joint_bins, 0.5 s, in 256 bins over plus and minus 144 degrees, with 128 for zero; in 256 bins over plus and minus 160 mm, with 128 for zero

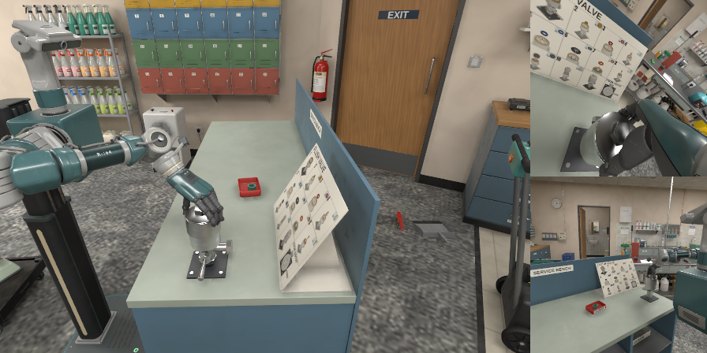R joints 120 63 -117 120 65 -74 80, 525 -240 184, 1 1 -100, 94 -33 1, 89, tips 15 -5 125, 21 101 126, 3 96 125, -12 95 122, -28 106 101. Torso joints 693. Base. Camera 700 -909 648, 0 89 -46, 100 0 -1

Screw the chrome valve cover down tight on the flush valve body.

125 112 128 115 142 104 173 196 128 128 128 128 128 128 128 128 128 128 128 128 128 128 128 128 128 128 128
